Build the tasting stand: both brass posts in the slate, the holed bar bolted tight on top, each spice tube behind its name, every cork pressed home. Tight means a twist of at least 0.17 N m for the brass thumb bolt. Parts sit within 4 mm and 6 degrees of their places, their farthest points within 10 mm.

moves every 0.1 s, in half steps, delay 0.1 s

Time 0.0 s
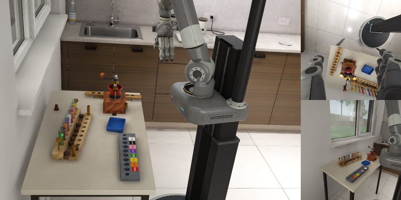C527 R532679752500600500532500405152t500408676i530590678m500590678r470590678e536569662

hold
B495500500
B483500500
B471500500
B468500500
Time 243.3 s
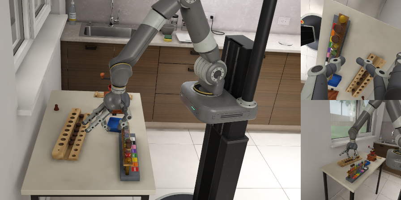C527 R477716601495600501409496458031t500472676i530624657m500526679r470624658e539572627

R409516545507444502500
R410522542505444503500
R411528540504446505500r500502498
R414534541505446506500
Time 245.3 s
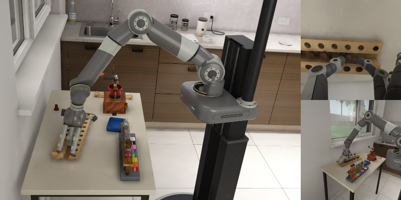C527 R428754625485599500497500400031t500472676i530625657m500526679r470623659e498610643

R501508492
R501502483
R500500479
R500502479
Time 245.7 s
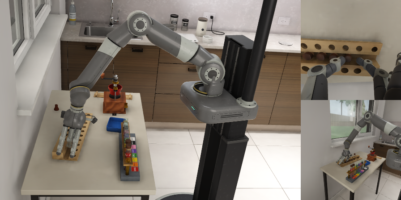C527 R428755623485599500497500400031t500471676i530625657m500526679r470623659e498610642

R499502480
R499500483
R499496490
R499492498
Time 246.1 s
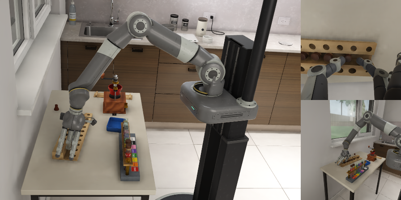C527 R428755619485599501497500400031t500471676i530625657m500526679r470623659e498610639

R500488506
R501488510
R501494507
R500498503
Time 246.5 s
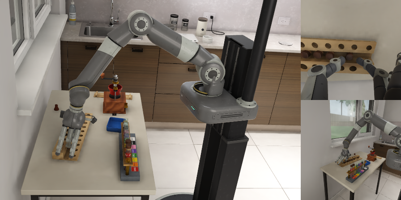C527 R428752620485599500497500400031t500471676i530625657m500526679r470623659e499609640

hold
hold
R501510504
R502522509t500504500m500495499r500502498
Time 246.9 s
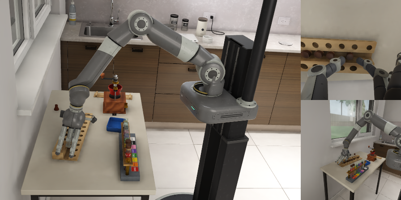C527 R428752620485599500497500400031t500471676i530625657m500526679r470623659e499609641

R501524507t500505500m500494499
R500518503m500494500
R500510500t500505500m500495500
Rt500501500m500501500
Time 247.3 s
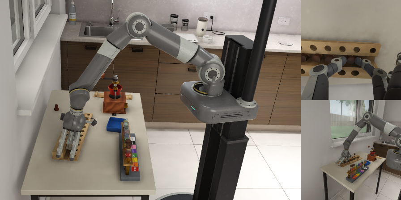C527 R428757621485599500497500400022t500476676i530625657m500521678r470622659e497612641

R500500500t500502499i500498502m500496498r500502498
Rt500505498i500493506m500491496r500498502
Ri500493506r500493505
Ri500492506m500492498r500491507
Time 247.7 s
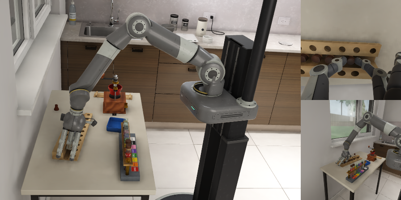C527 R428757621485599500497500400020t500477675i530620661m500520677r470618663e497612641

Ri500492506r500492506
Ri500492506r500497502
R500496500i500492505r500499501
R500482500i500492505
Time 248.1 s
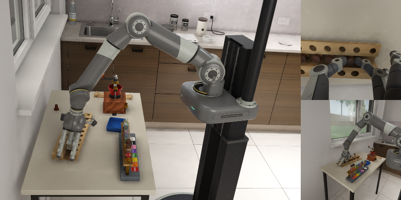C527 R428757621485599500497500400020t500477675i530611667m500520678r470607671e497612641

R504464499i500492505r500501499
R519442495500506500500i500492505
R538428489500518500500i500493504r500499500
R557428481500536500500i500496502r500496502
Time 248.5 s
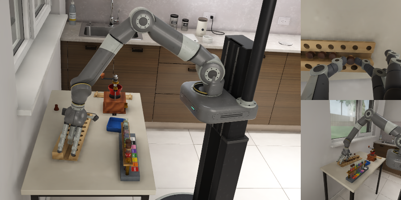C527 R432745620485599501491500400020t500477675i530600674m500520678r470607670e503602640

R573436475500554500500i500498501r500495503
R582444473502562499500i500498501r500494503
R589452472500564497500
R593460471500564497500
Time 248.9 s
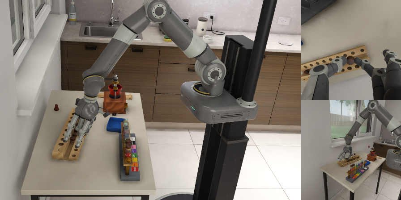C527 R447734615486599507455499411020t500477675i530598675m500520678r470601674e514590631

R595464473502564499500i500499500r500496502
R596468472502564499500
R595470470500564497500
R595472470500564497500i500498501r500497501
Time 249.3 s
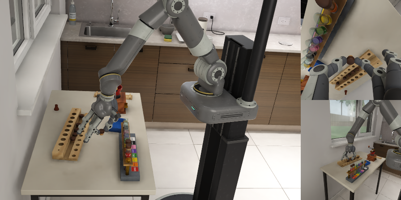C527 R468726609491599512418499443020t500477675i530597676m500520678r470597675e530580620

R596476472500562497500
R592482473502552499500
R582488476502540499500
R558498482500522497500
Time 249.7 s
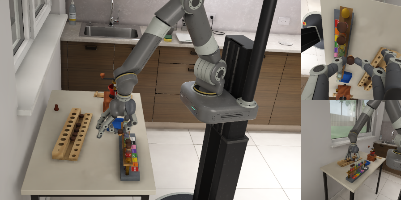C527 R489721603497599515401499483020t500477675i530595676m500520678r470595676e543573615

R535508492499508498500
R515508496
hold
hold
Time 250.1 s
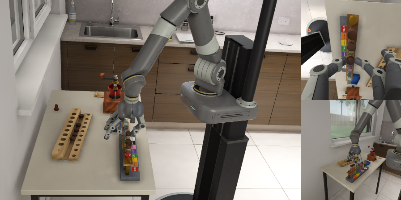C527 R496722601498599515400500490020t500477675i530595677m500520678r470595676e548572614

R500500500
hold
R497504497
R496506495
R497508497
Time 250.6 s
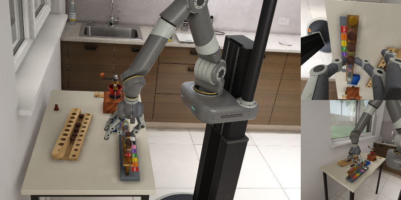C527 R495722600498599514401500490020t500477675i530595677m500520678r470595676e547572614

R500512500
R500514500
R500512500
R500508500
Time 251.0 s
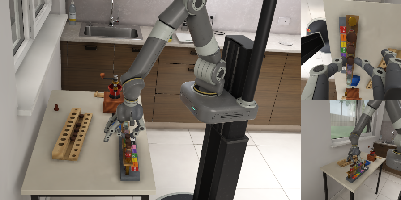C527 R495725600498599515401500490020t500477675i530595677m500520678r470595676e545574612

R501506502
hold
hold
hold
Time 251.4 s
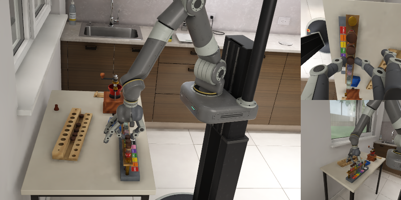C527 R495726600498599514401500490020t500477675i530595677m500520678r470595676e545574611

R500500500t500502500m500496499
R500498500t500501500m500499500
Rt500498500m500502500
Rt500497500m500503500
Rt500496500m500503500
Ri500502499m500503500r500502499
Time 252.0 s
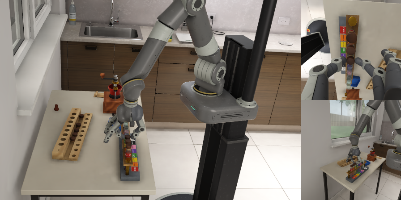C527 R495726600498599514401500490025t500474676i530595677m500522678r470595676e545574612

R498498501t500499500i500516491m500503500r500515492
R494484508t500499500i500517491r500517491
R484472521500504500500i500516490r500516490
R467476548499512498500i500514490m500501500r500515489
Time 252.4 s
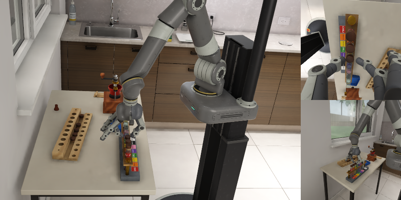C527 R494724601498599514400500490030t500472676i530610669m500525678r470609669e545573613

R450488571497520500500i500511491r500513490
R440498581494532500500i500509493
R440506584493544501500
R441514586491548502500i500505496r500502498
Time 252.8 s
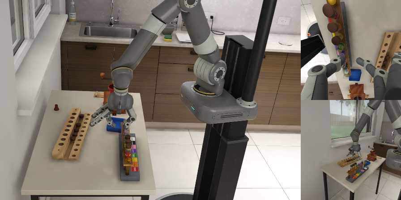C527 R483721617501599511401500510031t500472676i530621661m500526678r470623658e541573619

R439516585491548502500i500504496r500501499
R440520584493548504500i500502498
R442522583494550505500
R443522584492550506500
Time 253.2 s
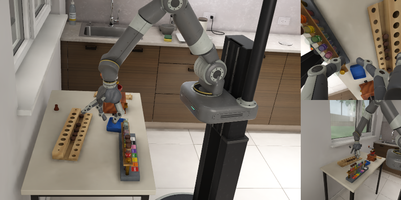C527 R470726635503600504411501546031t500472676i530624657m500526678r470624657e530578627

R443522584492550506500
R443524584494548508500
R443526582494548508500
R443526582494550508500
